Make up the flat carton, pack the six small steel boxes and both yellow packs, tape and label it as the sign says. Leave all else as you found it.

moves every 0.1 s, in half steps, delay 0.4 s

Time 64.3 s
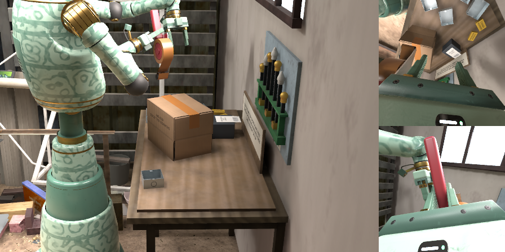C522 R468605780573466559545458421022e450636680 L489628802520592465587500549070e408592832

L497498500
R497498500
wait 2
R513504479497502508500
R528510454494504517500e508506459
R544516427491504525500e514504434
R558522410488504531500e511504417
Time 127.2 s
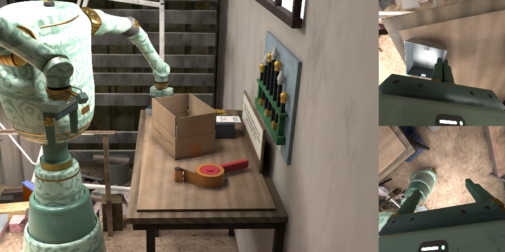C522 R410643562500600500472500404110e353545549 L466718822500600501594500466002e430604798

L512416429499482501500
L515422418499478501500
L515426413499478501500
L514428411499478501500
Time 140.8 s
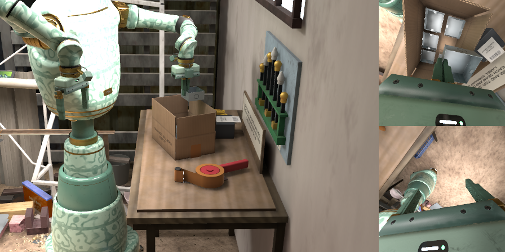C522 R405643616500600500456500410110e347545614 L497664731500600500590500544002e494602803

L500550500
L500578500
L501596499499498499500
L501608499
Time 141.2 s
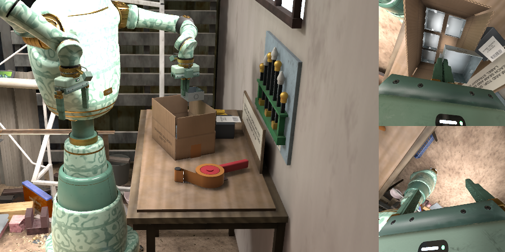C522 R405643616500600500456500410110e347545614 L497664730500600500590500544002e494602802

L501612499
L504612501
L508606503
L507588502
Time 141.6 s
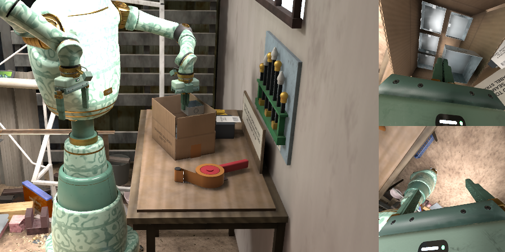C522 R405643616500600500456500410110e347545614 L497686730500600501589500545002e491615800

L504568501499500499500
L503546503
L501528501499500499518
L501514501
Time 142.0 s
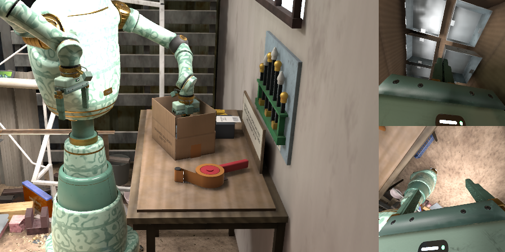C522 R405643616500600500456500410110e347545614 L498708731500600501590500544002e487626796

hold
hold
L499496501
L497476500
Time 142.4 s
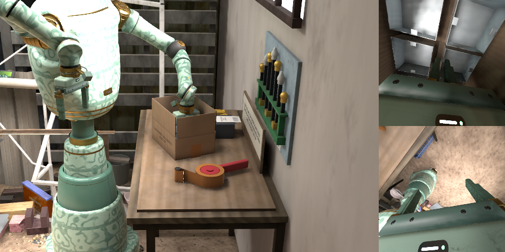C522 R405643616500600500456500410110e347545614 L498716731500600500590500544020e485630795

L496448499
L494418497
L492398497
L493388498
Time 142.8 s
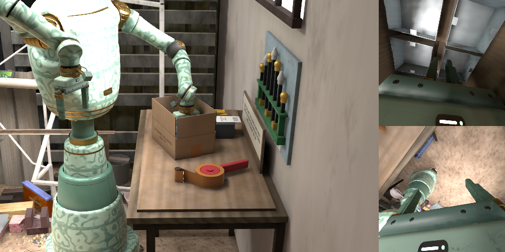C522 R405643616500600500456500410110e347545614 L498714731500600500590500544020e485629796

L497384500
L501382504
L508390511
L529416539499498501500
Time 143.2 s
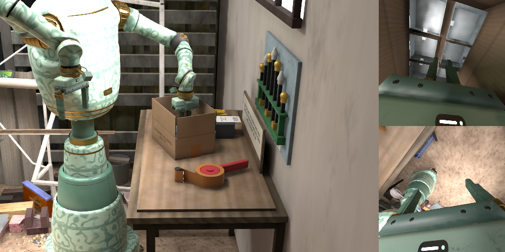C522 R405643616500600500456500410110e347545614 L497693730501600499590499545020e489619800

L554448567497496500500
L568476584496496499500
L572492589494496497500
L572502592496496496500
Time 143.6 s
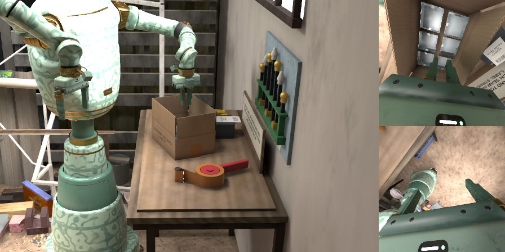C522 R405643616500600500456500410110e347545614 L500671734501600499589500545020e492607806

L571506590496494496540
L565522590494494497540
L558540591494496497539
L550554588496496496500
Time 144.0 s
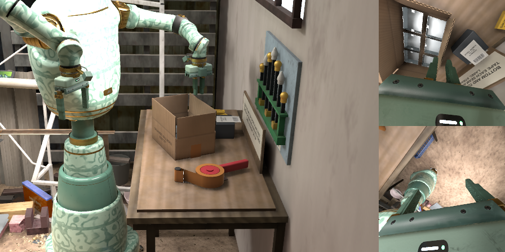C522 R405643616500600500456500410110e347545614 L516668753503600495588500548020e486604821

L547562586494494494500
L544564586494494494500
L543566584496496496500
L543566584496496496500e496514501
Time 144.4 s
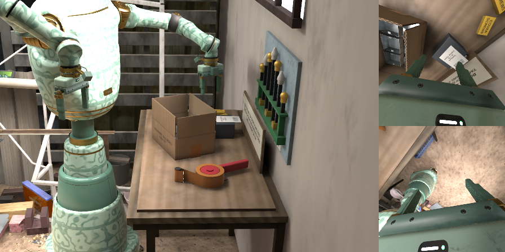C522 R405643616500600500456500410110e347545614 L527674770504600492586500550074e482604829

L544566583494496497500
L543562581496496496500
L540560576496496496500
L529548558496496496500
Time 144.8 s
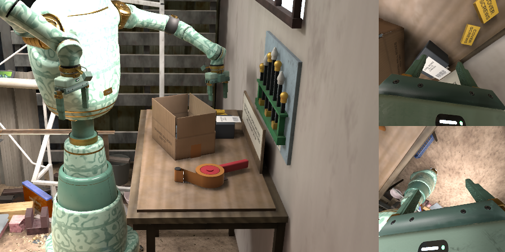C522 R405643616501600500456500410110e347545614 L537688788507599488585500553074e478607833

L519532537497496497500
L508516517
hold
L500500500
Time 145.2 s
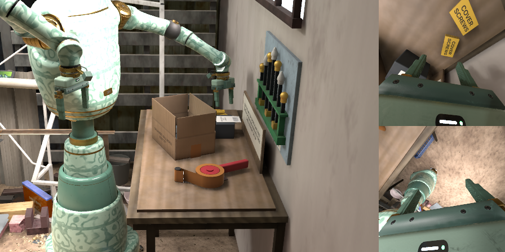C522 R405643616500600500456500410110e347545614 L546703807510598484583500556074e478614829

hold
hold
hold
hold
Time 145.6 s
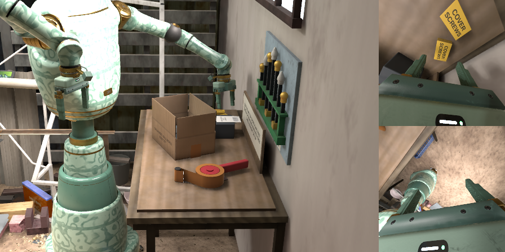C522 R405643616500600500456500410110e347545614 L548705809511598484582500557074e479616827

L500498497
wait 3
L500520500
L501542499
L500554497
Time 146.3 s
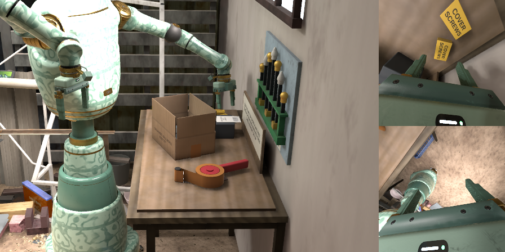C522 R405643616500600500456500410110e347545614 L548705809511598484582500557074e479616827

L501556499
L501550499
L500538500500500500497
L500520500501500499496
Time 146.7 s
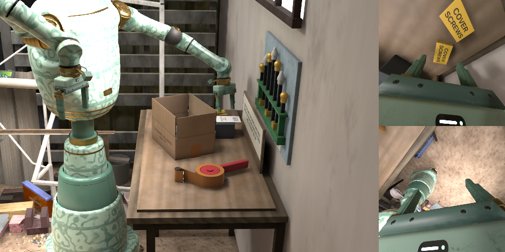C522 R405643616500600500456500410110e347545614 L548712809511598484582500557074e480621821

L500506500501500499497
hold
L499498501500500500497
hold
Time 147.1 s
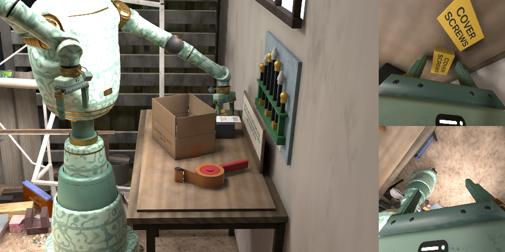C522 R405643616500600500456500410110e347545614 L548720808511598484582500557070e481628812

L500500500500500500497
hold
L500500500500500500497
hold
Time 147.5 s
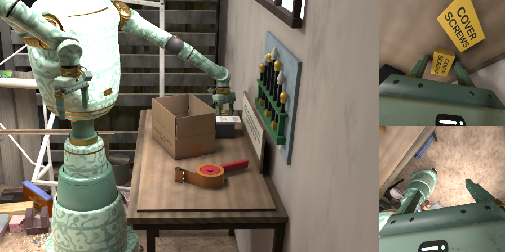C522 R405643616500600500456500410110e347545614 L548720808511598484582500557065e481628812

L500498500500500500497
hold
L500498500500500500497
hold
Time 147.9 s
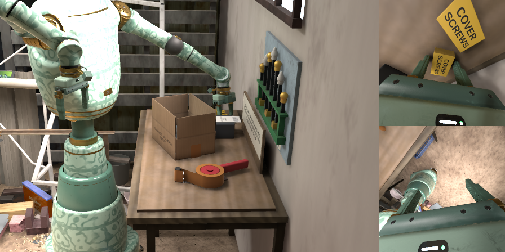C522 R405643616500600500456500410110e347545614 L548721809511598484582500557059e481628812

L500500500500500500497
hold
L499500499500500500497
hold
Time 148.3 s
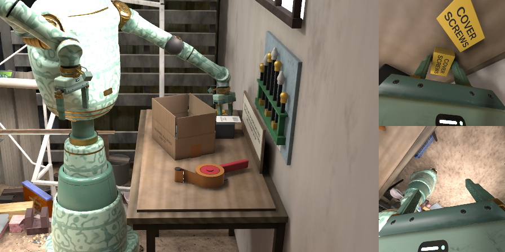C522 R405643616500600500456500410110e347545614 L548720808511598484582500557053e481628812

L499498501500500500497
hold
L499500501500500500497
L500500500
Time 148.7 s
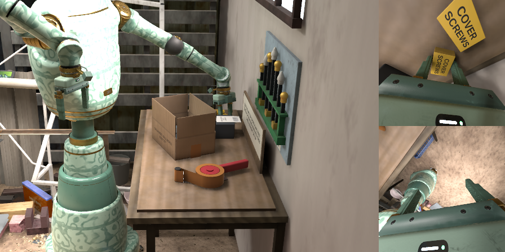C522 R405643616500600500456500410110e347545614 L548721808511598484582500557047e481628812

L500500500500500500497
hold
hold
hold
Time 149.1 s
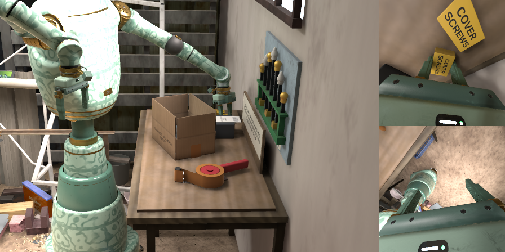C522 R405643616500600500456500410110e347545614 L548720808511598484582500557042e481628812

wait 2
L500496500
L499476499
L496450493
L486426472500502500500
L475414449500504500500e489432569
L467416429499504501500e491436551
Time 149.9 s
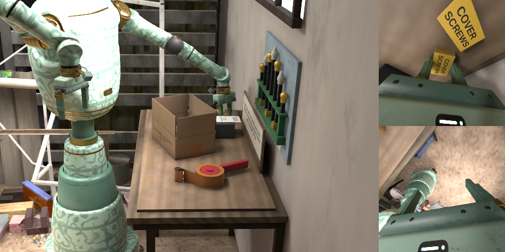C522 R405643616500600500456500410110e347545614 L548719808511598484582500557041e481626815

L462422417499504501500
L460426413499504501500
L463426413499504501500
L463424413499506501500
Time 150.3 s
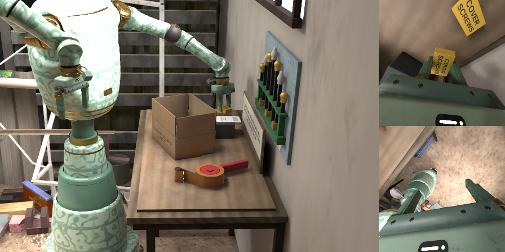C522 R405643616500600500456500410110e347545614 L544702798511598484583500555041e478613829

L462426412
L462426412500504500500
L462428409500504500500
L458436407500506500500
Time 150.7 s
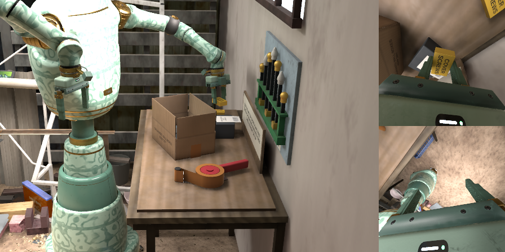C522 R405643616500600500456500410110e347545614 L536686780510598484585500552041e478606832

L453448403499506501500
L449464402500504503500
L445478397501504501500
L442492397500504500500e534504437
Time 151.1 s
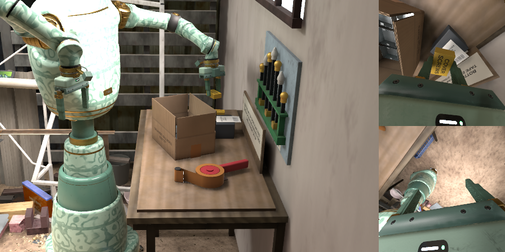C522 R405643616500600500456500410110e347545614 L528673763510598484586499550041e480604830

L439498400499506501500
L442500403
L445500409500504500500
L456500429
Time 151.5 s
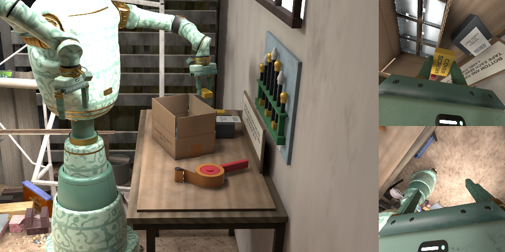C522 R405643616500600500456500410110e347545614 L515667739509598484588500547041e489605816

L471500453
L486498477497502500500
hold
L499498501
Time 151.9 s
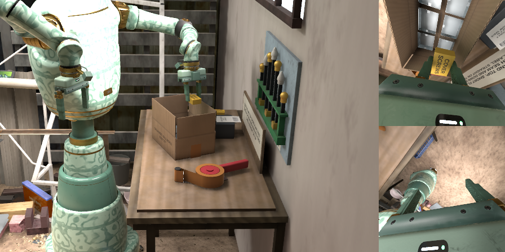C522 R405643616500600500456500410110e347545614 L504667720509598484589500545041e494607801

hold
L500502500
L500524500
L500550500
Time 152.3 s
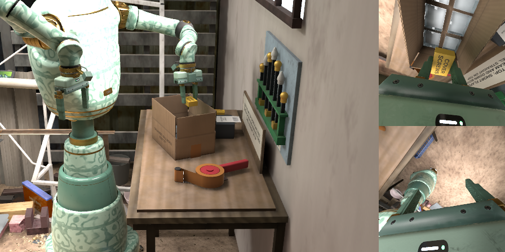C522 R405643616500600500456500410110e347545614 L502667717508598482590500544041e494607798

L499580501
L500600500500498500500
L499612499
L497612500
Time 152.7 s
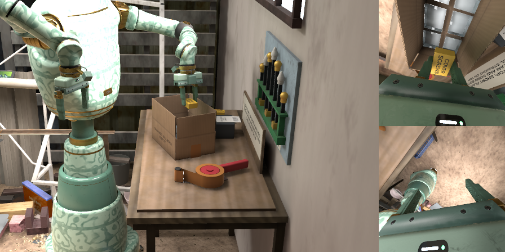C522 R405643616500600500456500410110e347545614 L502671716508598482590500544041e494608798

L499594501
L501572501
L500550500
L499532501500500500521
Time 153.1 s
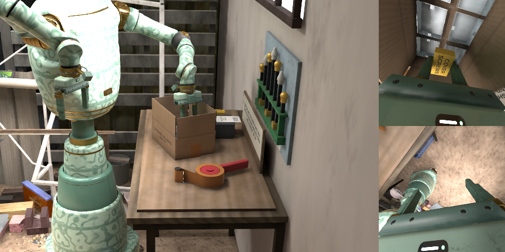C522 R405643616500600500456500410110e347545614 L502696716508598483590501545041e489622795

L499514501
L500504500
hold
L499496501
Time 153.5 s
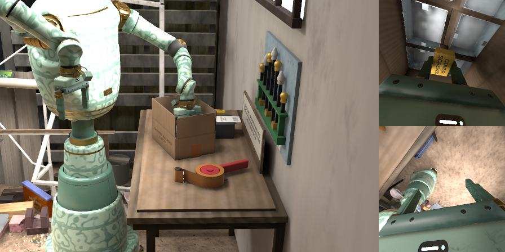C522 R405643616500600500456500410110e347545614 L502708716508598483590500544050e486628792

L499474501
L500448500
L500418500
L499398501
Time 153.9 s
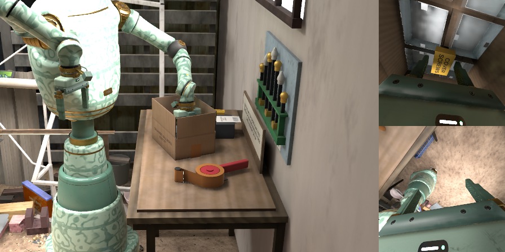C522 R405643616500600500456500410110e347545614 L502709716508598483590500544062e486629792

L499386501
L503386509501498501500
L516398531503492503500
L530416557501484504500
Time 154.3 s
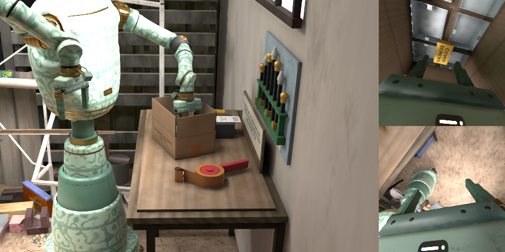C522 R405643616500600500456500410110e347545614 L502692716508598483590500545062e489621796

L543442581503478506500
L549462597504474507500
L551476604503470509500
L549484605503470506512
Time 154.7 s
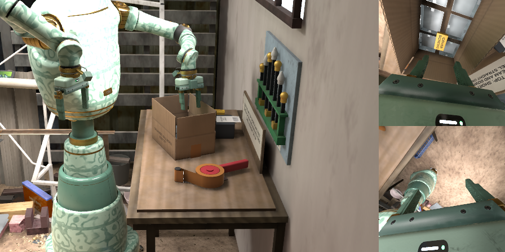C522 R405643616500600500456500410110e347545614 L505671723508598484587501550062e492609803

L544506605503472506500
L538526605503470506500
L531542604504470504500
L527550602504472504500
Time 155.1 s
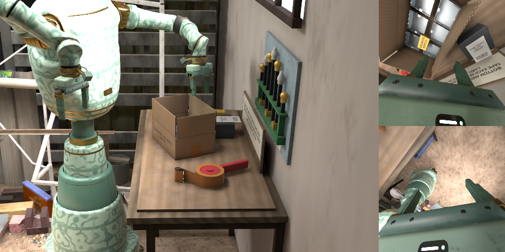C522 R405643616500600500456500410110e347545614 L516665744507599487574504567071e488603819

L525554604504472504500
L525554604506470503500
L525552601504470501500
L525552601503472503500
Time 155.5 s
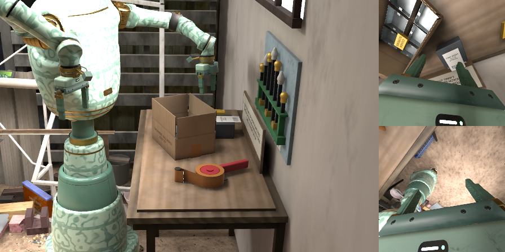C522 R405643616500600500456500410110e347545614 L523673767505599491558505582074e481603830

L525554601504472504500e489500511
L525552601504472504500
L527552602503472503500
L524552599503472503500
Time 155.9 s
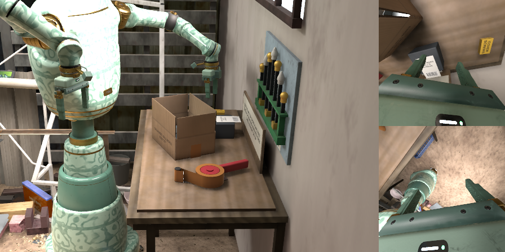C522 R405643616500600500456500410110e347545614 L529685789504600494538504592074e476604836

L524550597504472501500
L523546589504474501500
L517536570503480503500
L512524547501486501500
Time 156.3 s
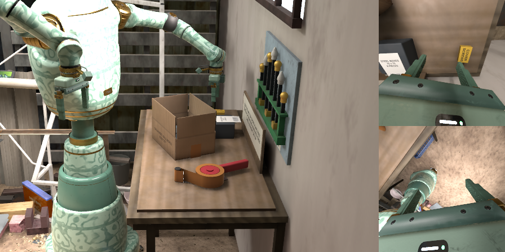C522 R405643616500600500456500410110e347545614 L535696811501600497518502598074e475606836

L505512523
L501504507501498499500
hold
hold
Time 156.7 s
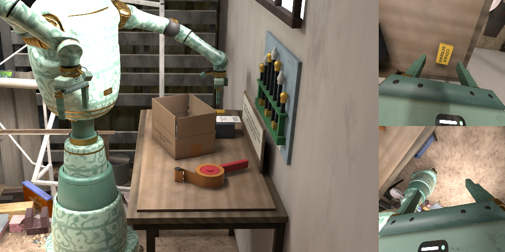C522 R405643616500600500456500410110e347545614 L539704827499600499502501600074e477612831

L500520494500504500500
L503540492500506500500
L503554492500506500500
L503556494501506499500
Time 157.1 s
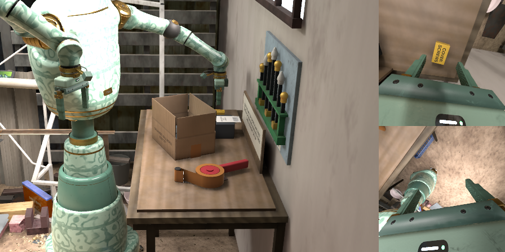C522 R405643616500600500456500410110e347545614 L539705828500600500501500600074e477612831

L500550497
L500538500
L499522501
hold
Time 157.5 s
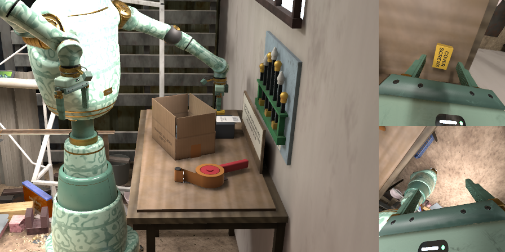C522 R405643616500600500456500410110e347545614 L539716827500600500506500600074e479621823

hold
L500498500500500500497
hold
L500498500500500500497
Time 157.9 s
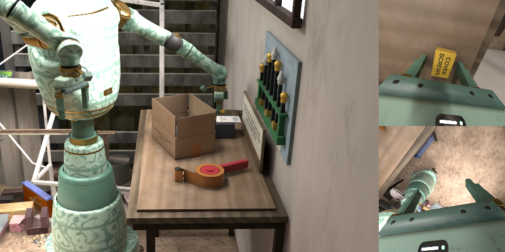C522 R405643616500600500456500410110e347545614 L539721826500600500506500600074e480625817

hold
L500500500500500500497
L500500500
L500500500500500500497
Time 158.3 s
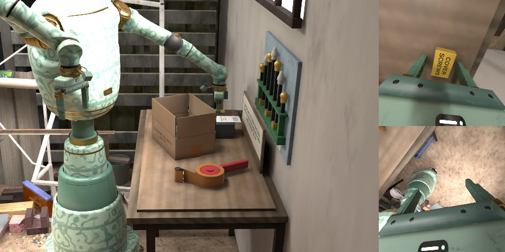C522 R405643616500600500456500410110e347545614 L539721826500600500506500600069e480625817

hold
L500498500500500500497
hold
L500500500500500500497
